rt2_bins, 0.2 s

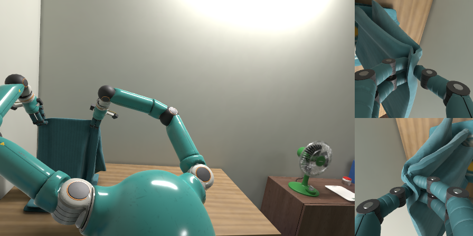R 568 71 378, 66 0 -75, -68 42 -60, 0, tips 0 -8 145, 12 7 146, -12 8 146. L 645 292 379, 52 -42 -74, 79 -9 60, 3, tips 0 7 145, 12 -14 146, -12 -13 146. Base. Camera -560 343 669, 82 -54 -18, -53 -84 14

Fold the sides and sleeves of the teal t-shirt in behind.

0 128 128 137 131 125 128 255 128 128 128 128 128 128 128 128 128 128 128 138 125 128 130 255 128 128 128 128 128 128 128 128 128 128 128 128
